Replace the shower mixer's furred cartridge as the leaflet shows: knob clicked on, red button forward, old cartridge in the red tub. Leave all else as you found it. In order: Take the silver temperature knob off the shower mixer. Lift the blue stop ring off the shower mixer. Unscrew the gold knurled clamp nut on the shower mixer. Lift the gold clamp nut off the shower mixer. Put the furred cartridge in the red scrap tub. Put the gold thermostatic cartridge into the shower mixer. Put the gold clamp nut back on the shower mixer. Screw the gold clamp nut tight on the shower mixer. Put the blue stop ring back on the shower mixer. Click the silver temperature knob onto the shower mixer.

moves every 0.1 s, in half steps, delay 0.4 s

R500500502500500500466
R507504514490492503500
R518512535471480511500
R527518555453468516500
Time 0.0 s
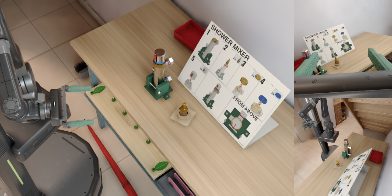C554 R458765435599508514513515402110e377695491

R534522574437454519500
R536526580427446516500
R534526578425440512500
R532522576425438508500
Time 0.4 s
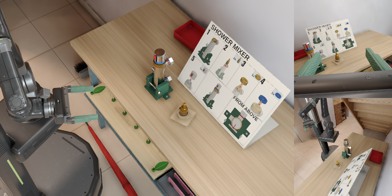C554 R460767440596516523523501403089e376695491

R532518572426436502500
R533514568426434496500
R535510564428434492500
R535508562430432490500
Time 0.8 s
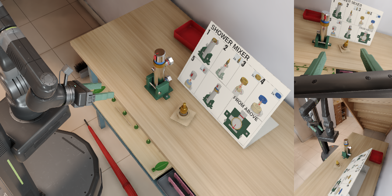C554 R468773457578545544562458433076e374695494

R537504560433432486500
R541498560435430483500
R545494562435430481500
R547492567437430479500
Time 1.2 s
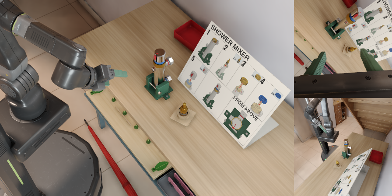C554 R476776472556569546576436503076e372695493

R548486571439428477500
R550482573439428477500
R550478575441430475500
R542478570451440475500
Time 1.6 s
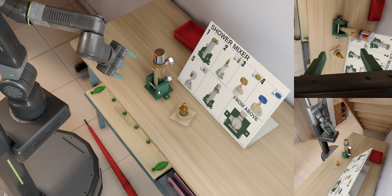C554 R486775485545583533547447570076e375695491

R533480560461452480500
R520488539477470487500
R507494514492488496500
hold
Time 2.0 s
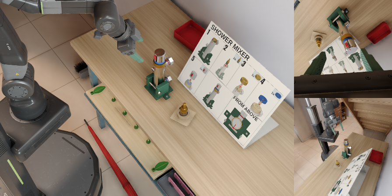C554 R497771501546587518492484598076e380695491

R498500500
R498500502500500500484
R510504503
R526514503500502500500
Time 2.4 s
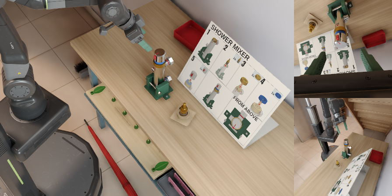C554 R501769508549586514472500596076e383695492

R540532504
R548550504500502500500
R542566504
R530576506
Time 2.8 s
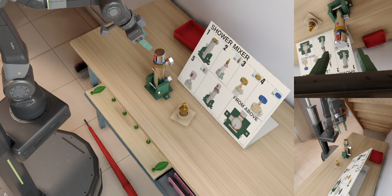C554 R502770508549586514472500596060e384695492

R520568505
R514550505
R506528502
hold
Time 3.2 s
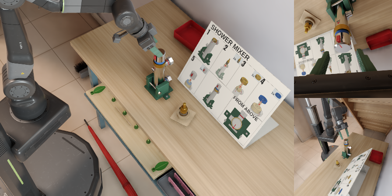C554 R512782509549586513474500596060e396696495

hold
hold
hold
hold
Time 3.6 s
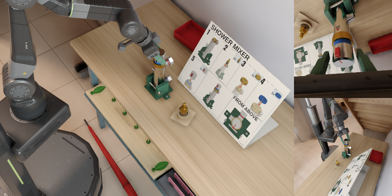C554 R515792510549586513474500596060e404698497

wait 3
R496496500500500500473
hold
R498498502
hold
hold
R498500500
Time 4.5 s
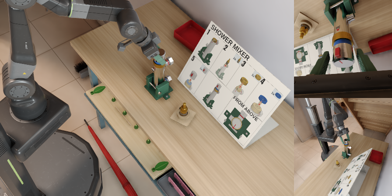C554 R515792510549586513474500596060e404698497

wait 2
R498490500
R498478500
R498462500
R498456496500502500500
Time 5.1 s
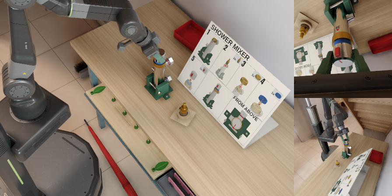C554 R515792510549586513474500596043e404698497

R493462476500506500500
R489476451500510500500
R486506425500514500500
R485536411500518500500
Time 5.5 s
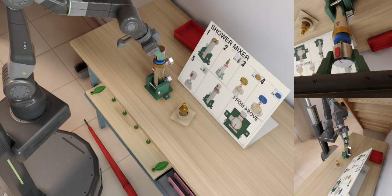C554 R515786510549586513474500597043e402698497

R485558413500518500500
R486572421498518500500
R487586433498516500500
R489594443498512500500
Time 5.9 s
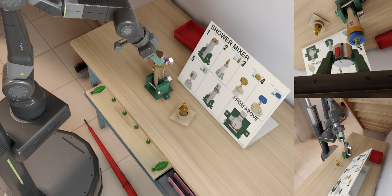C554 R512785497550586509483499598043e398697494

R490598457498510500500
R492602470500508500500
R493604478
R495604486500502498500
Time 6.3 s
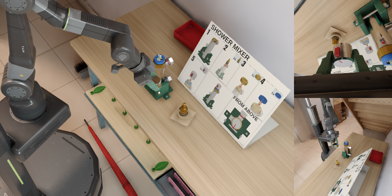C554 R510802481551586503495500600043e404698492

R496592492
R496576496500502500500
R496550500
R498526502
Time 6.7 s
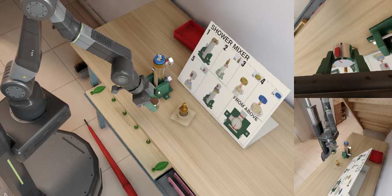C554 R509825474551586501499500600043e419703490

R498510500
R498502500
hold
hold
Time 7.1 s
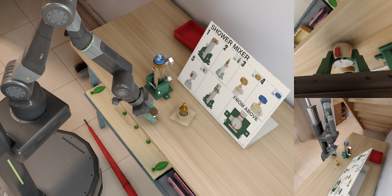C554 R509840473551586500501500600043e433710490

R498500502500500500510
R498500502500500500509
hold
hold
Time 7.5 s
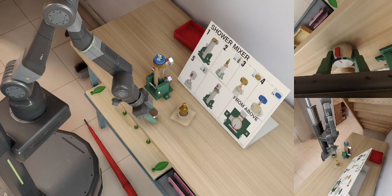C554 R509841473551586500500500600043e434711490

hold
hold
R500498500
hold
